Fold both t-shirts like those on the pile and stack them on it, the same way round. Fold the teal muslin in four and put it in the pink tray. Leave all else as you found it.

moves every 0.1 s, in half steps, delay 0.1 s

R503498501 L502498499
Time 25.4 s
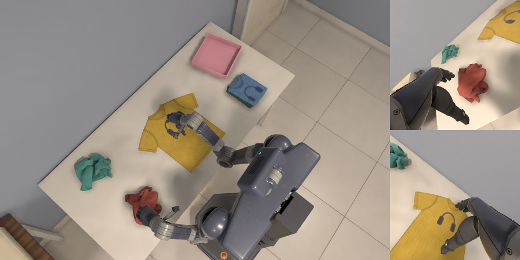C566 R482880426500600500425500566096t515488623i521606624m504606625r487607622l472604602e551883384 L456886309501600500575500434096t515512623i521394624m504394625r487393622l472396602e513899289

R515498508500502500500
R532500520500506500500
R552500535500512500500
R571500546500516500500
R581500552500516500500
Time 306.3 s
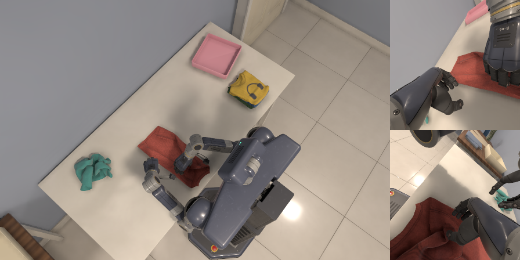C566 R496919381507600506427510432041t515519624i521575625m504575625r488576622l472577609e575903404 L456904375498599510515510402036t515479624i521428626m504427626r487427622l473425609e501906306

R492476544495500507500
R493484546495500507500
R496490538495500504500
R497496526497500504500
R499498512
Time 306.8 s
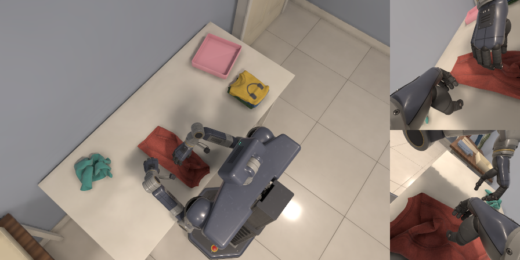C566 R494913392501600500427501432042t515519624i521575625m504575625r488576622l472577609e575902409 L456904375498600510515510402036t515479624i521428626m504427626r487427622l473425609e501906306

hold
hold
R502500499
R501500502t500502500i500497500m500497500r500497500l500498500 L500500500500498500500
R503496512498508501500t500505500i500498500m500499500 L495500507499496498500
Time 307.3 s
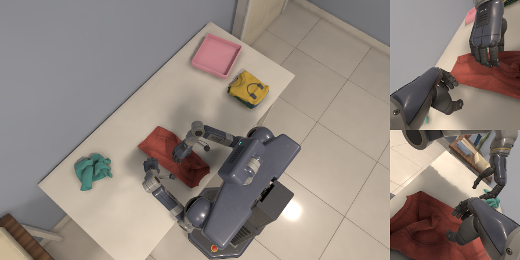C566 R493913393500600500427500432042t515519624i521575625m504575625r488576622l472577609e575901409 L455904375498600510515510402036t515479624i521428626m504427626r487427622l473425609e501906306

R504490527498518501500t500502500i500498500m500498500 L490500516501496497500
R504486540496526500500t500503500i500499500 L482502527501494497500
R502486550496532500500t500499500 L475504532500490496500
R497488557496534502500 L474506535500490496500
R492490557496534502500 L474508535500490496500
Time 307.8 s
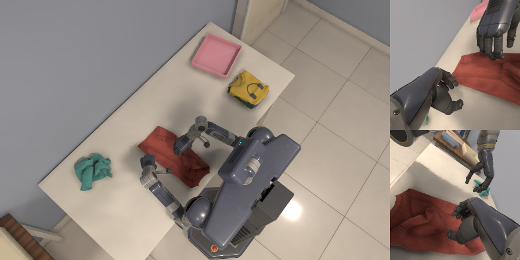C566 R494910403499600497414497450036t515522624i521572625m504573625r488573622l472576609e577902408 L451905381501600510522509403036t515479624i521428626m504427626r487427622l473425609e496905308

R486492553496534502500 L474508535500490496500
R481496552496534502500 L475508536500490496500
R475496550495534503500 L475510536500488496500
R472498547495534503500 L474510537501488497500
R465500543496534502500 L476510538501490497500e471488514
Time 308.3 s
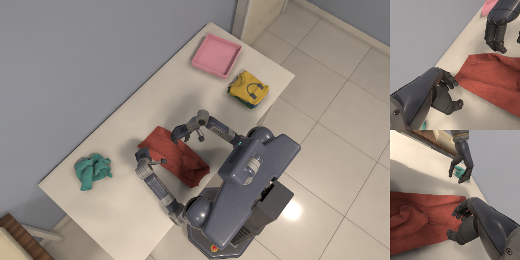C566 R488909418496600493402494481037t515521624i521572625m504573625r488573622l472576609e577901409 L444908392505599509532507405036t515479624i521428626m504427626r487427622l473425609e489902313

R460500542496536502500 L476512538500490496500e472486516
R453504541496536502500 L476514538501490497500
R448510543498534501500 L477514540501490497500
R445516547497534499500e471482527 L477516540501492497500
R441520548496534500500e467480529 L478520542501492497500
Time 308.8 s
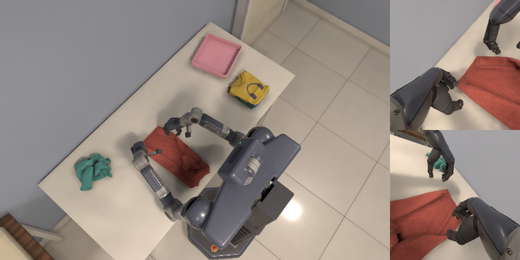C566 R475911431492599491401494514037t515521624i521572625m504573625r488573622l472576609e571899414 L437912403508599509541505409036t515479624i521428626m504427626r487427622l473425609e483899318

R435524549496534502500 L479522544501490497500
R434526547496534502500 L480520541501490497500
R447520537498528501500 L484516532502492499500
R463514525498518501500 L490510520502496499500
R481506511 L495504509
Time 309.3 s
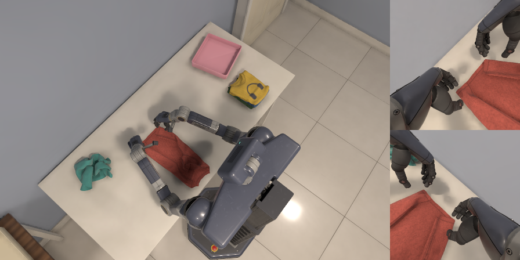C566 R459917443490599489409495542037t515521624i521572625m504573625r488573622l472576609e561893420 L431918414510599510547504412036t515479624i521428626m504427626r487427622l473425609e479895325

R495500504501504502500
hold
hold
hold
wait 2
L501498497
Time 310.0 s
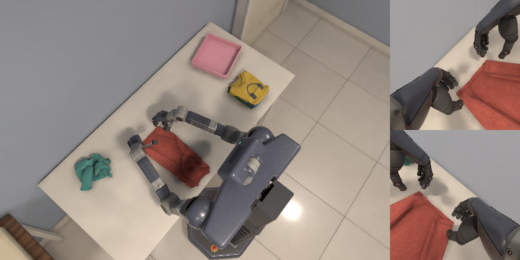C566 R457918445489599489411495544037t515521624i521572625m504573625r488573622l472576609e559892421 L431918415510599511548505412036t515479624i521428626m504427626r487427622l473425609e478894325

hold
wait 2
R496508500t500502500i500499500m500499500r500498500l500497500 L497508504500498500500t500496500i500502500m500502500r500502500l500502500
R491520504499500498500t501507499i500497500m500498500 L497518508t501492499i500505499m500503499
R487530506t500502500i500499500m500499500 L497530512497500499500t500497500i500502500m500501500
R487538506499500498500t500505499i500497499m500498499 L495538513t500502500m500501500
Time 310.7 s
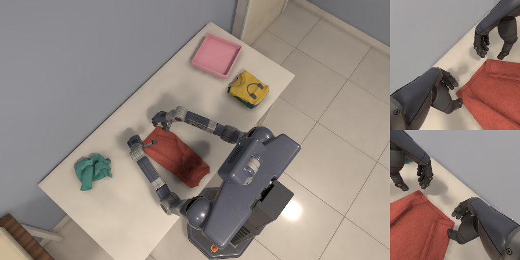C566 R456921446490599489411496544031t515525624i521570625m504572625r488571622l472573609e558892421 L430921416510599510548504413029t515474624i521431625m504430625r487428622l472427609e478894326

R493542503t500498500i500501500m500499500 L498542510
R498542501i500501500 L503542501
R502534499t500497501 L504534498
R503522496 L502522499
R501510497 L502510499
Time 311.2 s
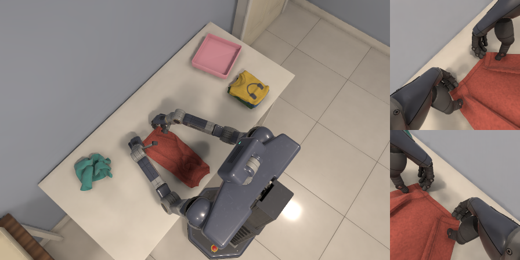C566 R454931446490599489410497544032t515524624i521571625m504570625r488571622l472573609e557892419 L430932418510599509548503412032t515477624i521430626m504430625r487429622l472427609e479894326

Lt500499500
Rt500498500
hold
Rt500503500i500497500m500496500r500495500l501495500 Lt500496500i500505500m500504500r500505500l500504500
R504508498m500495500 Lm500505500r500506500l500505500
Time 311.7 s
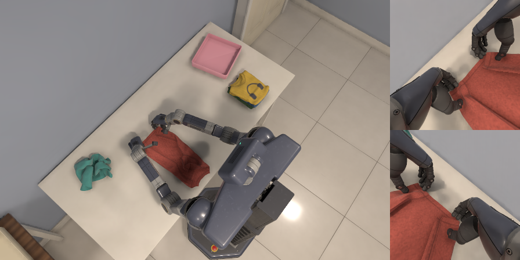C566 R454931446490599489410496544032t515524624i521571625m504570625r488571622l472573609e557892419 L430932418510599510548503412032t515477624i521430626m504430625r487429622l472427609e479894327

Ri500496500m500495500r500494500l500495500 L503508496t500496500i500506500m500505500r500506500l500505500
R503508496t500504500i500496500m500495500r500494500l500495500 Lt500496500i500506500m500505500r500506500l500505500
R503508496m500495500r500494500l500495500 L503508496t500496500i500506500m500505500r500506500l500505500
R505508496t500504500i500496500m500495500r500494500l500495500 L503508496t500496500i500506500m500505500r500506500l500505500
Rt500504500i500496500m500495500r500494500l500495500 L505508496t500496500i500507500m500505500r500506500l500505500
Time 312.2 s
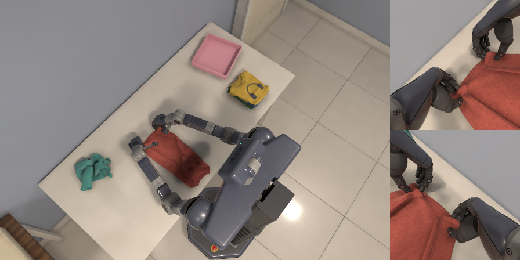C566 R454931446490599489410496544021t515527624i521565625m504562626r488561622l472564609e557892419 L430932418510599510548504412018t515472624i521439626m504439625r487439622l472436609e479895326

Rt500504500i500496500m500494499r500494500l500495500 Lt500495500i500507499m500505500r500506500l500505500
R505508497t500504500i500496500m500494499r500494500l500494500 L505508496t500495500i500508499m500505500r500506500l500505500
Rt499505500i500496500m500495500r500494500l500494500 Lt500495500i500507499m500505500r500506500l500505500
R505508496t499505500i500496500m500496500r500494500l500494500 L504508494t500494500m500506500r500506500l500505500
Rt499505500i500496500m500495500r500494499l500494500 Lt500493500i500506499m500506500r501506499l500505500
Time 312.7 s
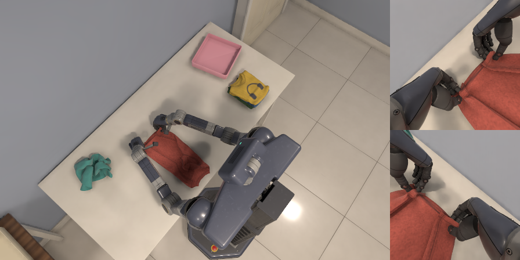C566 R455931446490599489410496544010t516532625i521558625m504555625r488552622l472555609e558893419 L430932417510599510548504412007t515468625i521447626m504445626r487448622l472444609e480895326

Rt499506500i500496500m500495500l500495500 Lt500498499m500507499l501505500
R505508497t500507500i500496500m500495500 L505510496t500494498i499504498m500504498l501505500
Rt499504499i500496500m500494499 L504510494t500488497i499507498m501505498
R505510497t499502499i500495500m500495499 Lt501482495i499508497m501505497
Ri500495500m501498499 L504508494t501482495i499510497m501506497
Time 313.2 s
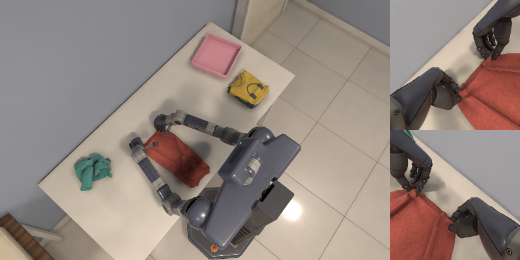C566 R455931445490599489410496544002t516535625i521553626m503550626r488547621l472549610e558893419 L431932417510599510548504412003t516467625i522449626m504448627r488453621l473451609e480895326

R507510497i500494499 L505508493
Rt500508498i500498499m501497499
Rt500513496i499496498m500495498 Lt501483495
Rt501517495i499493497m500493497
Lm500507497
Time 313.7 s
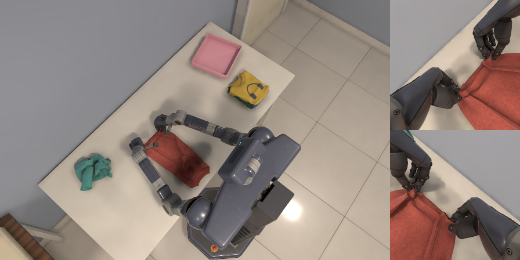C566 R456931445490599489410496544000t516536625i521551626m504550626r488547621l472549610e559893418 L431931417510599510548504412001t516465625i522450626m504448626r488453621l473451609e480896325

hold
Lt501482494i498509496
R505508496
R505500496 L505500496
R505490497 L505490493
R509476496 L507476492
R512464492t500515495 L509464491
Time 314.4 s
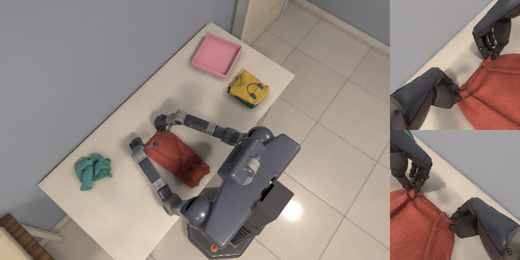C566 R456930445491599489410497544000t516537625i521551626m504549626r488547621l472549610e559894418 L432930416510599509548503412001t515466625i521450625m503449626r488453621l473451609e481896325

R516460488 L514460487
R518464487e508498507 L517464485
R516474488 L516474488
R512484492 L514484491
R506494495 L506492495
